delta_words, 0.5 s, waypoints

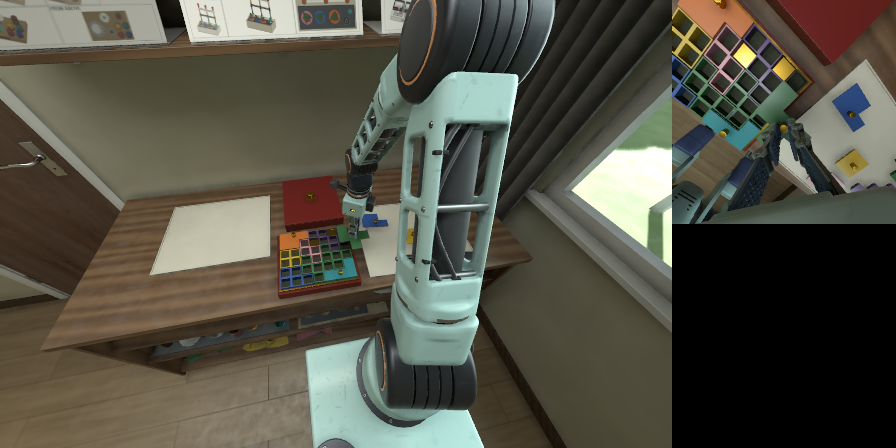R 62 599 473, 0 100 2, 35 -2 94, 14. Base. Camera 734, 0 77 64, 100 0 0

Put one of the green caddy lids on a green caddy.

R left 58 down 11 near 46 tipaway 0 close 14 B500500500
